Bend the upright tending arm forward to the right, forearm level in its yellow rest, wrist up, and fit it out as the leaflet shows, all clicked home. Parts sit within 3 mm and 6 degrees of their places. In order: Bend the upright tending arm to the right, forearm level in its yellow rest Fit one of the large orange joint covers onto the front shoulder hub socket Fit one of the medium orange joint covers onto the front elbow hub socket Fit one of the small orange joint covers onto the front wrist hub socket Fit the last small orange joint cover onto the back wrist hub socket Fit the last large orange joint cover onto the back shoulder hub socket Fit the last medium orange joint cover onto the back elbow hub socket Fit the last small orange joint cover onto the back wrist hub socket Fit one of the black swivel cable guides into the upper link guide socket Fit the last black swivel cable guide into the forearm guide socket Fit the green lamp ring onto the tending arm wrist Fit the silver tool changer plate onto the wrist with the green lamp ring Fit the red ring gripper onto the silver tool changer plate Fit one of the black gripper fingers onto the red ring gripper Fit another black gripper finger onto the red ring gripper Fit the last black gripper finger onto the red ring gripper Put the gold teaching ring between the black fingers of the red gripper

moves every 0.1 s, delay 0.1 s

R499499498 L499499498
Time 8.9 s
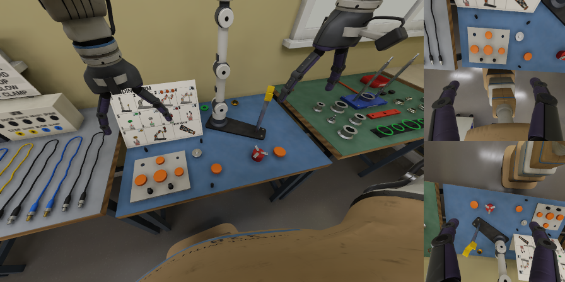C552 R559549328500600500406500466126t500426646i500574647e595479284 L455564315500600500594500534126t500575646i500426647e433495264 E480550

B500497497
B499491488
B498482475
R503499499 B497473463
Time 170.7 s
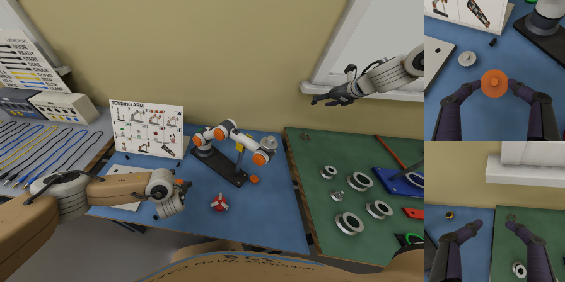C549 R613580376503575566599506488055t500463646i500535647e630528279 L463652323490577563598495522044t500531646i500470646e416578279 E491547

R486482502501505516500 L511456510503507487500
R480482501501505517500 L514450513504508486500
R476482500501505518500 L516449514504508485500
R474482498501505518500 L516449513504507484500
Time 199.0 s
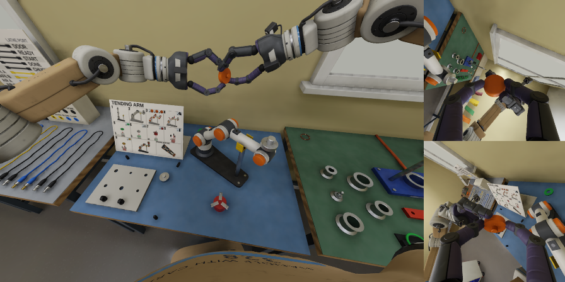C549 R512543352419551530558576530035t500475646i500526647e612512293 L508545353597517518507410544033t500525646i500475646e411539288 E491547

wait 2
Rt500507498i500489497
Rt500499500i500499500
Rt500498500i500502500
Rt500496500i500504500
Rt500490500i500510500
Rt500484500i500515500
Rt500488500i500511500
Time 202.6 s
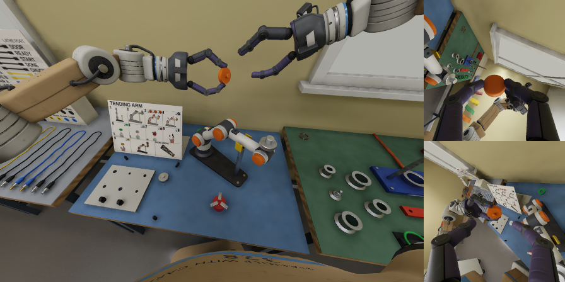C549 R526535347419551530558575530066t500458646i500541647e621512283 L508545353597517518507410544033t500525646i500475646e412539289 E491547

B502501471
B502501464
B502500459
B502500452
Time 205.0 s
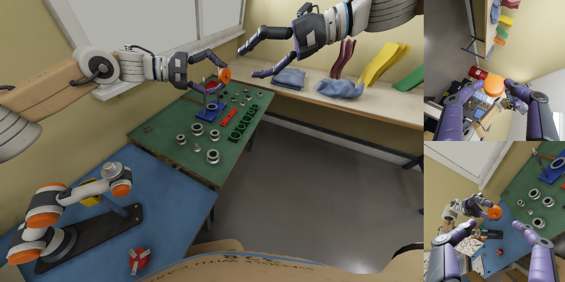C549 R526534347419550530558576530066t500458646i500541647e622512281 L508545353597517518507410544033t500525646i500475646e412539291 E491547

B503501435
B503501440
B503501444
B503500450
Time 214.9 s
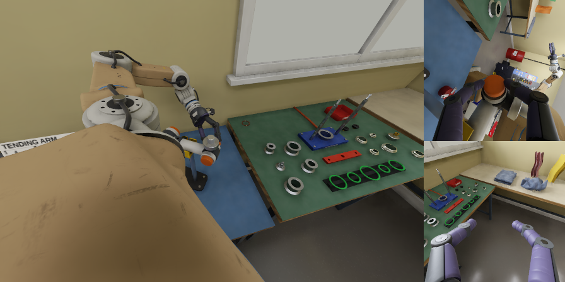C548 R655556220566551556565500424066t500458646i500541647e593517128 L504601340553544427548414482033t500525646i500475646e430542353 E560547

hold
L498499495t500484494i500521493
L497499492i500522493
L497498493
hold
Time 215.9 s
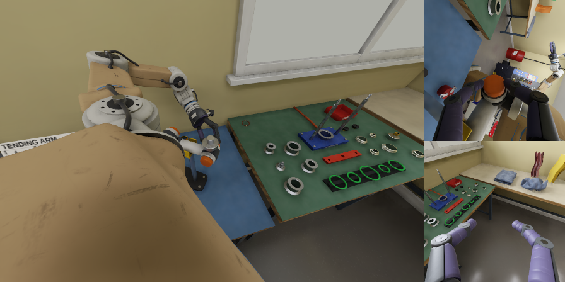C548 R655556220566551556565500424066t500458646i500541647e593517128 L503601338553544427547414482033t500524645i500475646e428542351 E560547

hold
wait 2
L498499497
L497499495
hold
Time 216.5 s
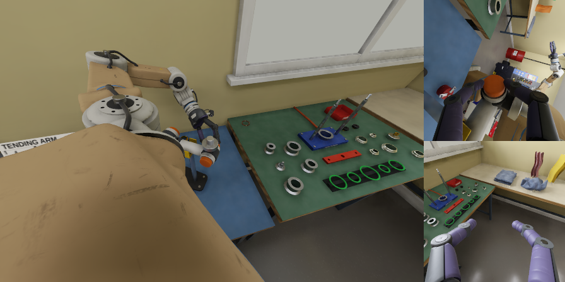C548 R655556220566551555565500424066t500458646i500541647e593517128 L503601337553544427547414482033t500524645i500475646e427542351 E560547

hold
L499499499
L499499501
hold
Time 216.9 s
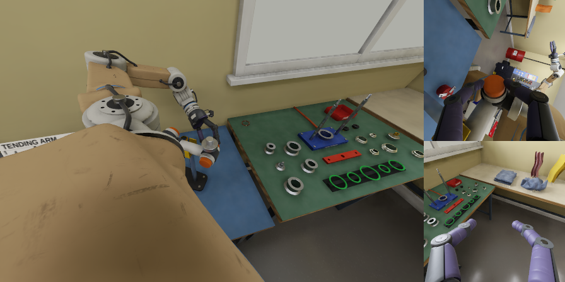C548 R654556220566551556565500424066t500458646i500541647e593517128 L503601337552544427547414482033t500525645i500475647e427542351 E560547

hold
hold
L500499502500499500500
L500499504
L500499505500498500500
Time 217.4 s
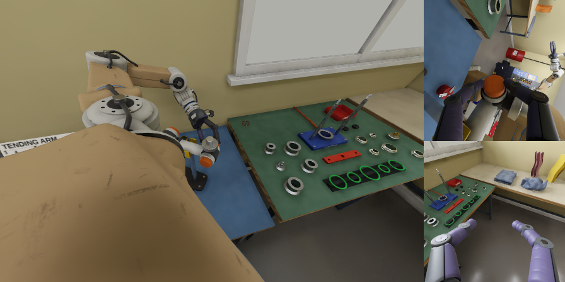C548 R655556220566551556565500424066t500458646i500541647e593517128 L503601338553544428548414482033t500525645i500475647e428542352 E560547

L500499504
L500499502
L500499500500499500500
hold
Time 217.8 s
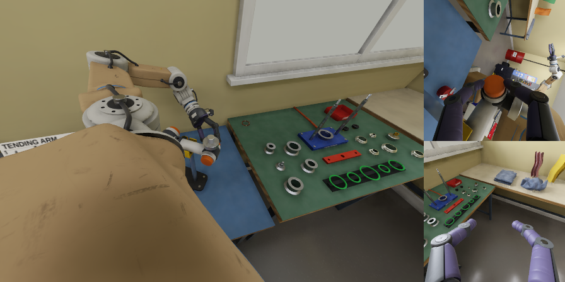C548 R655556220566551556565500424066t500458646i500541647e593517128 L503601340554544428548414483033t500525645i500475646e428542352 E560547

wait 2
Lt500492497i500512497
Lt500501500i500501500
Lt500502500i500498500
Lt500504500i500496500
Lt500510500i500489500
L499499499t500511500i500489500
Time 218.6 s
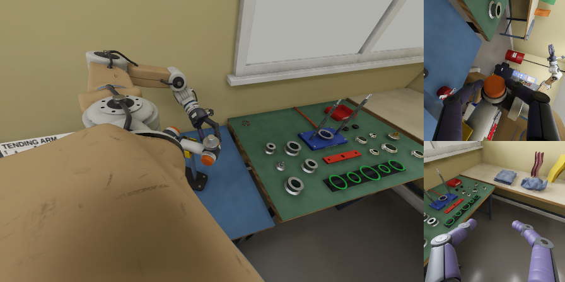C548 R655556220566551555565500424066t500458646i500541647e593517128 L503601340554544429548414483039t500528646i500472647e428542351 E560547

Lt500508500i500492500
hold
hold
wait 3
L499498501
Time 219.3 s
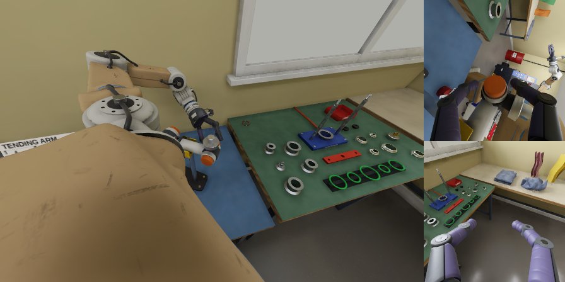C548 R655556220566551556565500424066t500458646i500541647e593517128 L503602340554544429548414483058t500538646i500463647e428542351 E560547

L499497505
L500496509
L500496510
L500496510
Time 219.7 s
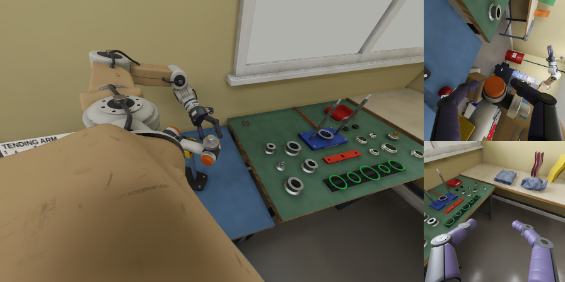C548 R655556220566551556565500424066t500458646i500541647e593517128 L503601343555544429548414484058t500538646i500463647e430542353 E560547

L500496511501499499500
L502494514503498498500
L505492517505496497500
L510490518509495498500
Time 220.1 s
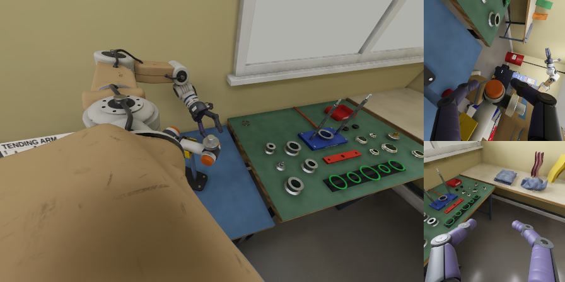C548 R655556220566551556565500424066t500458646i500541647e593517128 L505599350558545432546413482058t500538646i500463647e432542354 E560547

L515488520514495499500
L520485520518495500500
L522485517519495501500
L522486513519495501500
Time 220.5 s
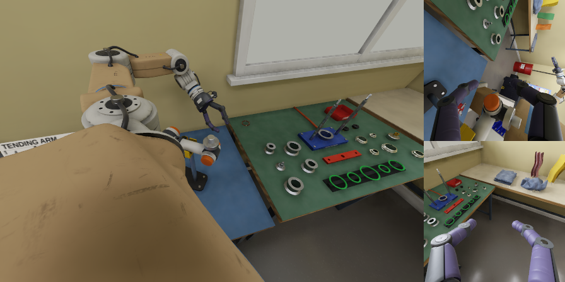C548 R655556220566551555565500424066t500458646i500541647e593517128 L513594359562559449548420465058t500538646i500463647e431541353 E560547

L523487511519495501500
L522488510519495501500
L522489509520495500500
L522490509519495500500
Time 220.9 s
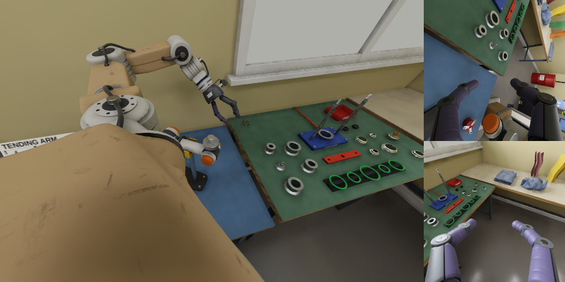C548 R655556220566551555565500424066t500458646i500541647e593517128 L522590365564572472552433448058t500538646i500463647e431540353 E560547

L522491509519495500500
L522492509519495499500
L522492509519495499500
L522493509519494499500
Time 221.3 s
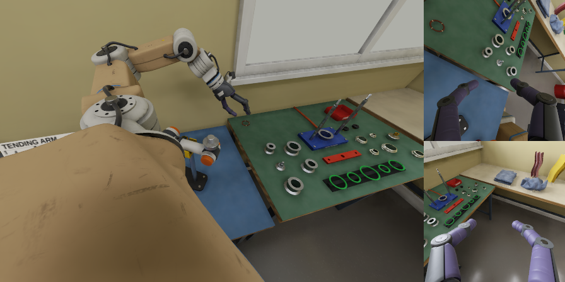C548 R655556220566551555565500424066t500458646i500541647e593517128 L532587370565576497556449435058t500538646i500463647e435539355 E560547

L522494509519494499500
L522495509519495499500
Re501501501 L521496509520495499500e522496508
L521496509519494499500e523496508
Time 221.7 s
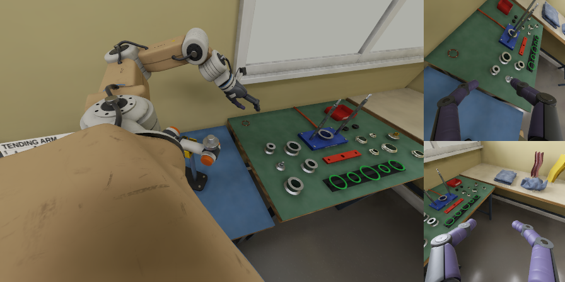C548 R655556220566551555565500424066t500458646i500541647e593517128 L542586375565572523561468428058t500538646i500463647e443539359 E560547

L521495509519494499500
L521498509519495500500
L522498509519495500500
L521498509518494499500
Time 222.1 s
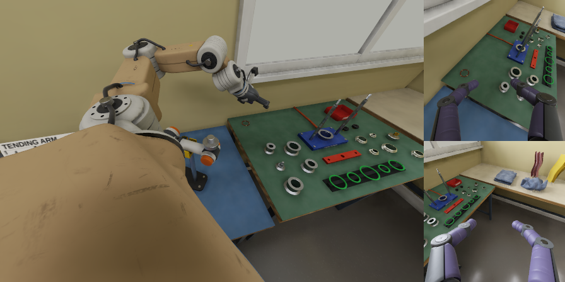C548 R655556220566551555565500424066t500458646i500541647e593517128 L552584380563562547567487427058t500538646i500463647e455538362 E560547

L520499509518494499500
L514499506514496500500
L505499502507498500500
hold
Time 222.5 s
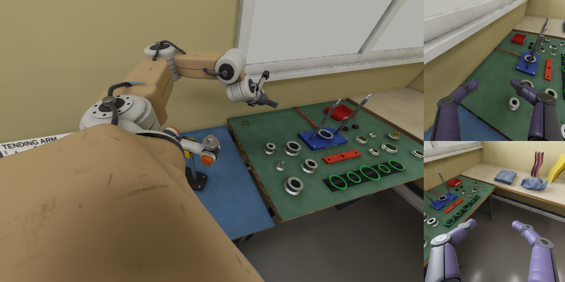C548 R654556220565551556565500424066t500458646i500541647e593517128 L558583383560551561571500430058t500538646i500463647e464540363 E560547

hold
L499500500
hold
hold
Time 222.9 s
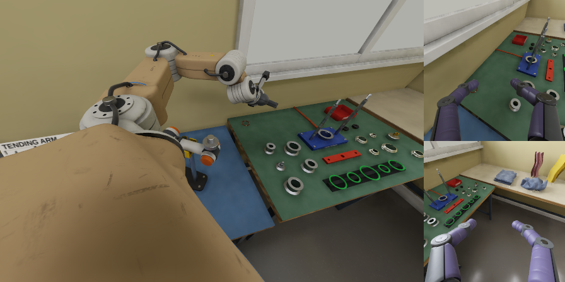C548 R654556220566551556565500424066t500458646i500541647e593517128 L558584384560551561571500430058t500538646i500463647e465540363 E560547

B499500502
B497499510
B493498522
B489497533
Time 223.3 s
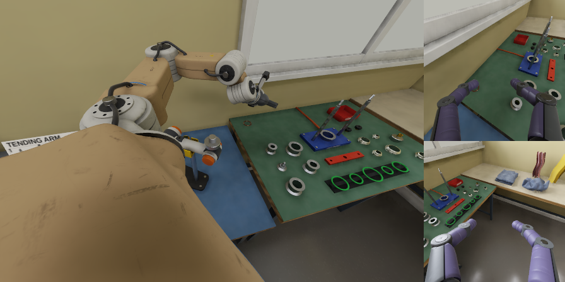C548 R654556220565551556565500424066t500458646i500541647e592517127 L558584384560551561571500430058t500538646i500463647e464540363 E560547

B486495544
B483494554
B480494561
B478493568
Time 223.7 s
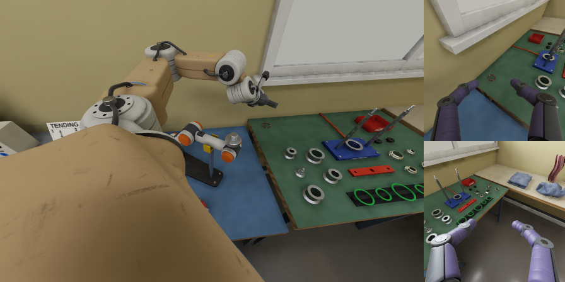C548 R654556220566551556565500424066t500458646i500541647e593517128 L558584384560551561571500430058t500538646i500463647e464540363 E560547

B476491575
B476491578
B476492578
B475491579
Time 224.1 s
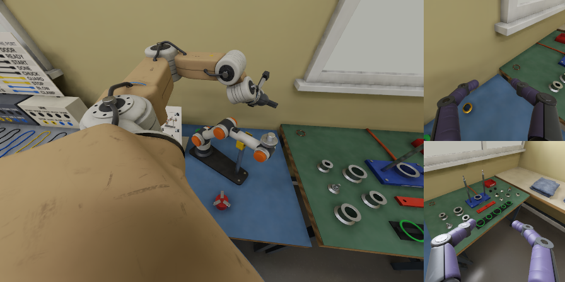C548 R654556220566551555565500424066t500458646i500541647e593517128 L558584384560551561571500430058t500538646i500463647e465540363 E560547

B476491575
B477492572
B478493567
B481494559
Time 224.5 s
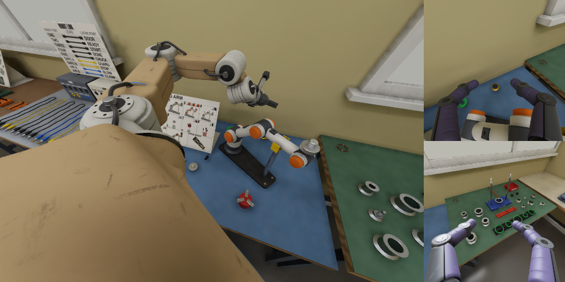C548 R655556220566551555565500424066t500458646i500541647e593517128 L558584384560551561571500430058t500538646i500463647e465540363 E560547

B484495551
B487496541
B491497528
B494498517
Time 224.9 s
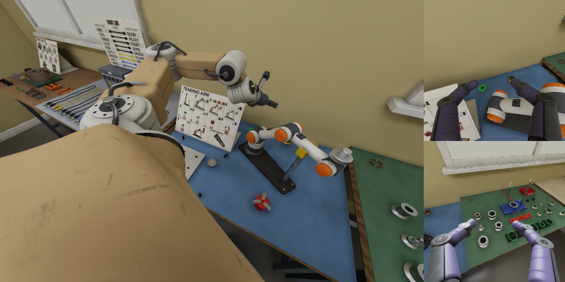C548 R655556220566551555565500424066t500458646i500541647e593517128 L558584384560551561571500430058t500538646i500463647e465540363 E560547

hold
hold
hold
L499498499
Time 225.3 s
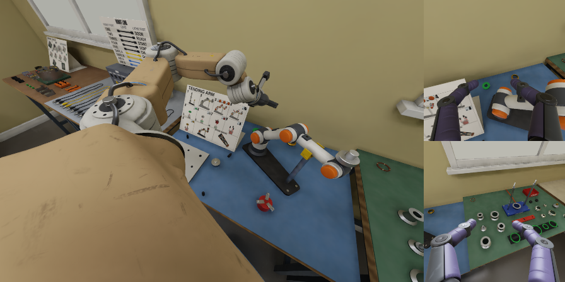C548 R655556220565551555565500424066t500458646i500541647e593517128 L558584384560551561571500430058t500538646i500463647e465540363 E560547

hold
hold
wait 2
E496500
E477500
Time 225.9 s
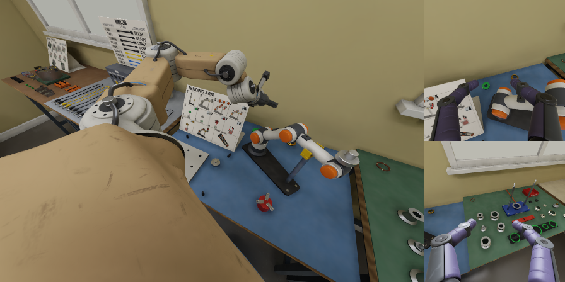C548 R654556220565551556565500424066t500458646i500541647e593517128 L558584384560551561571500430058t500538646i500463647e465540363 E560547

E446500
E414500
E393500
E391500
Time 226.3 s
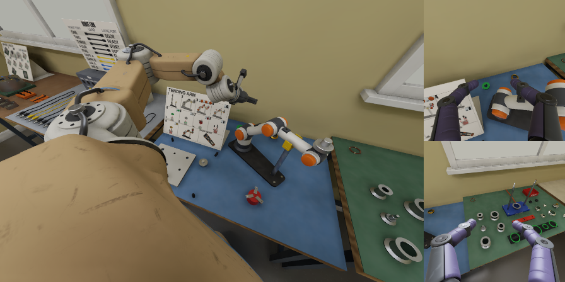C548 R652556257550551570581500441066t500458646i500541647e614517153 L519584393544551574586500449058t500538646i500463647e434540350 E546547

E410500
E442500
hold
hold
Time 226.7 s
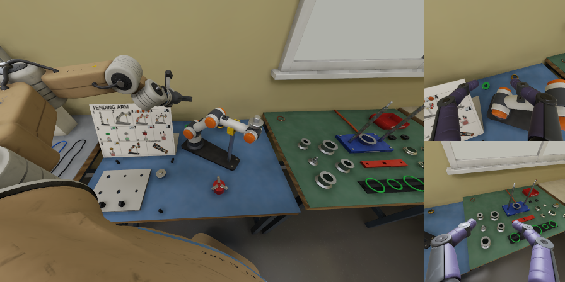C548 R632556309522551583597500474066t500458646i500541647e634517198 L460584388515551585598500483058t500538646i500463647e395540318 E525547

hold
hold
hold
hold
L493501495497498498500t500494501i500506500
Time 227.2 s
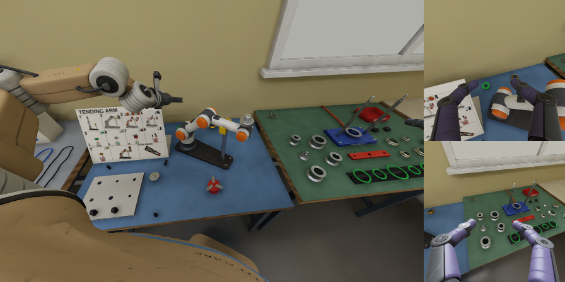C548 R631556311520551583597500476066t500458646i500541647e635517201 L456584387513551585599500485058t500538646i500463647e393540316 E524547

L486506491494495496500t500499501i500502500
L478517488491491495500t500494499i500510498
L471526486490488494500t500495500i500505500
L467531483489487493500i500505500
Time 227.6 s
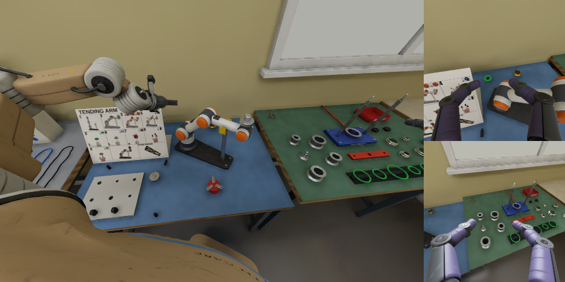C548 R631556311520551583597500476066t500458646i500541647e635517201 L447591383507560580600492497045t500532646i500470646e390540314 E524547

L466531481489486494500t500496501i500504501
L466531478489486494500t500498500i500501500
L466530477490485495500t500493498i500510498
L466528475491485495500t500499500i500501500
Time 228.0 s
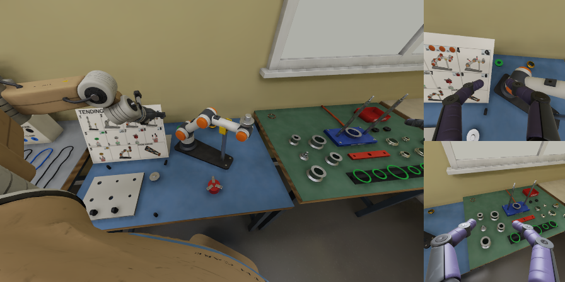C548 R631556311520551583597500476066t500458646i500541647e635517201 L433605374498571570597484520037t500528646i500474646e384543308 E524547

L466527473491484496500t500494499i500508498
L466526472492483496500t500501501i500498501
L467525472492483496500
L467525470493483497500
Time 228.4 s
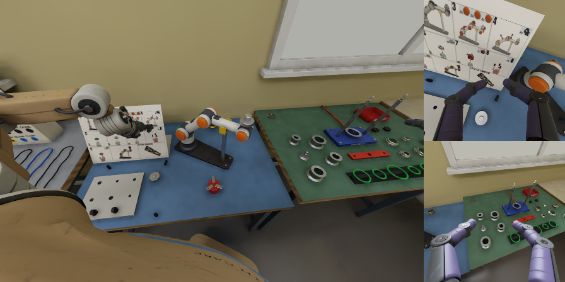C548 R631556312520551583597500476066t500458646i500541647e635517201 L418617362487580559588481545032t500525646i500477646e380544303 E524547

L469523469493483497500
L471522468494483497500
L473521468494483498500
L474521468494483499500
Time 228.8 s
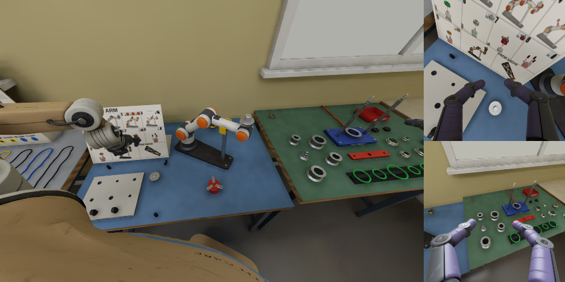C548 R631556312520551583597500476066t500458646i500541647e635517201 L406628349477585547573483566034t500526646i500475646e376545298 E524547

L474521467494482499500
L477520467495482499500
L479519467495482499500
L480519466495482500500
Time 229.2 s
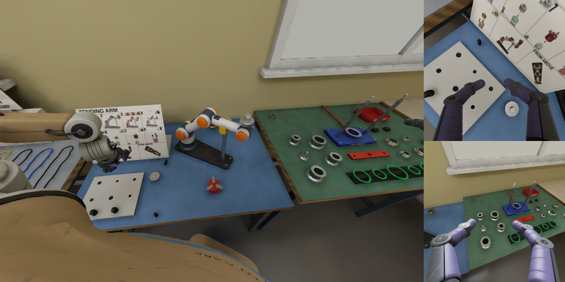C548 R631556312520551583597500476066t500458646i500541647e635517201 L395637334468589533552488585034t500526646i500475646e375546296 E524547

L482518466496482500500
L483517465496482501500
L484516465496482501500
L485516464496482502500
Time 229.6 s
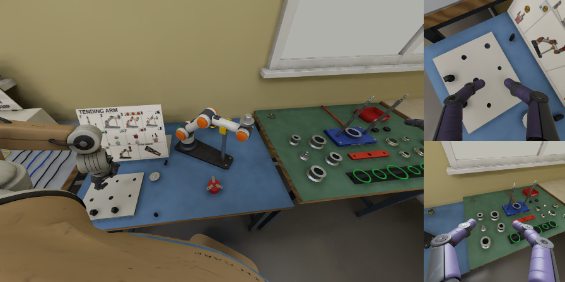C548 R631556312520551583597500476066t500458646i500541647e635517201 L387645319460590518528493596034t500526646i500475646e375548296 E524547

L486514465496482503500
L485512463497482503500
L486509464497483504500e504505506
L486506465497484504500
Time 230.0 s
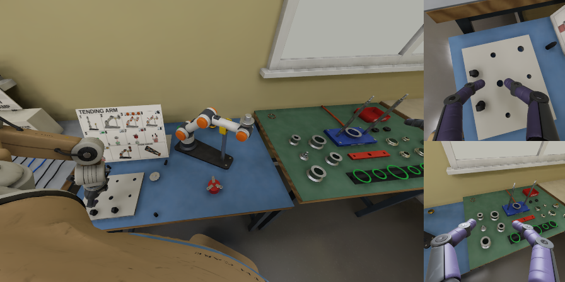C548 R631556312520551583597500476066t500458646i500541647e635517201 L381651304454589502502499600034t500526646i500475646e377551298 E524547

L488503472499487504500
L492501481499492503500
hold
L499499499
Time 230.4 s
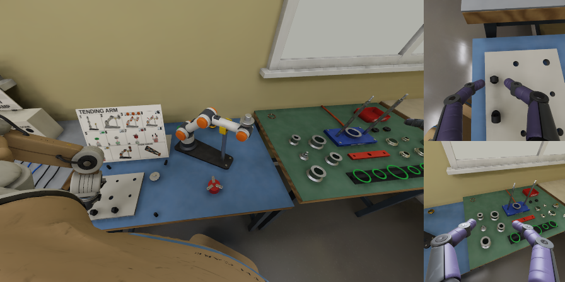C548 R631556312520551583597500476066t500458646i500541647e635517201 L378652296450587495489500599034t500526646i500475646e377552298 E524547

hold
hold
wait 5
L497508498
L495516498
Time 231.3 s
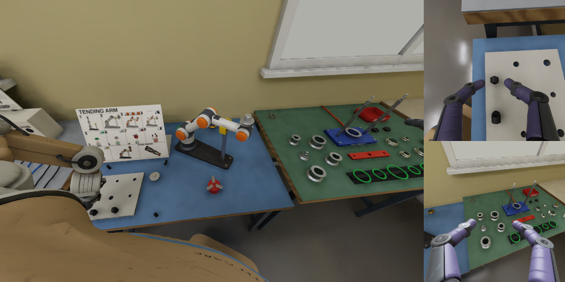C548 R631556312520551583597500476066t500458646i500541647e635517201 L377653296450587495489500599034t500526646i500475646e377552298 E524547

L495518498
L496517498
L497514498
L498509499
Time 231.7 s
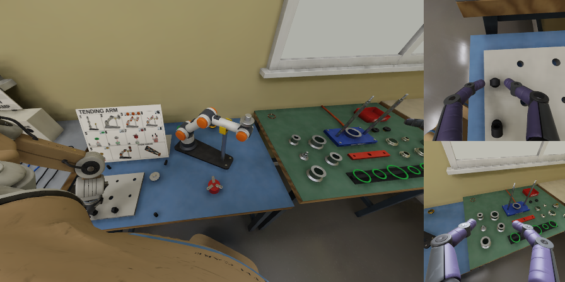C548 R631556312520551583597500476066t500458646i500541647e635517201 L375661295450586494489500599034t500526646i500475646e379556300 E524547

L499504499
hold
hold
hold
L500498500500499500500t500495500i500505500
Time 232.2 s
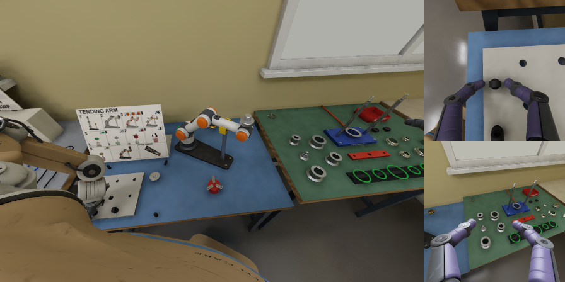C548 R631556312520551583597500476066t500458646i500541647e635517201 L375663295450587495489500599034t500526646i500475646e379556300 E524547

hold
L501498499t500495500
Lt500495500i500505500
Lt500495500i500505500
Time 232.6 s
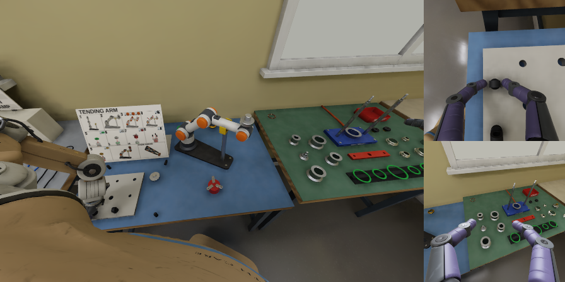C548 R631556312520551583597500476066t500458646i500541647e635517201 L375663295450587494488500599025t500521646i500480646e380556300 E524547

Lt500495500i500505500
Lt500495500i500505500
Lt500498499i500503499
Lt500495498i500508497
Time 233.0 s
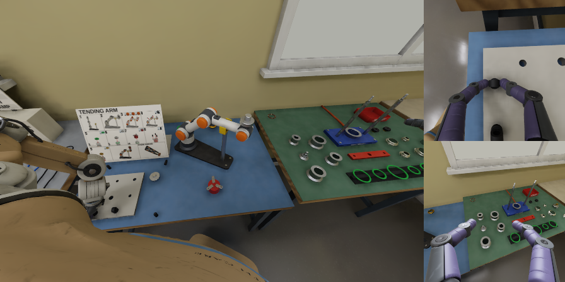C548 R631556312520551583597500476066t500458646i500541647e635517201 L375663295450587494488500599018t500517647i500483647e380556300 E524547

L499498499t500492496i500513495
L499494499t500491496i500513495
L500490499t500490497i500513495
L501488500500500499500t500491497
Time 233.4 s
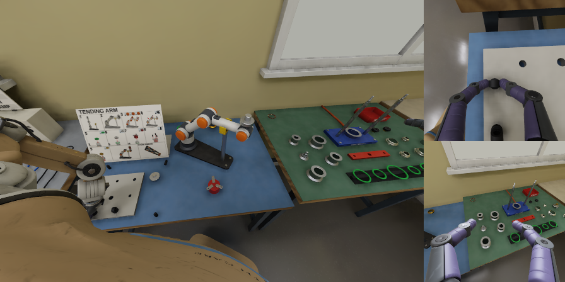C548 R631556312520551583597500476066t500458646i500541647e635517201 L375661295450587494488500599016t500516646i500484647e379555299 E524547

L502488502
L504489506498502497500i500514495
L508491512496504494500
L513493517495507492500
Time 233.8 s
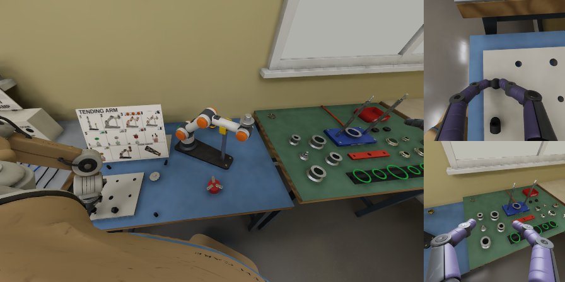C548 R631556312520551583597500476066t500458646i500541647e635517201 L376657297453588493490502600014t500515646i500484646e377551297 E524547

L519495522495509490500
L523495525495510488500
L526495527496511487500
L528495528497512486500
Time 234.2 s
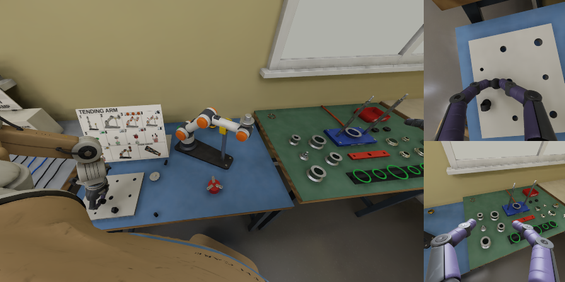C548 R631556312520551583597500476066t500458646i500541647e635517201 L385655308467594492505510599014t500515646i500484646e376549297 E524547

L530494529498513486500
L530493529499514486500
L530493529499514487500
L530492529501514487500
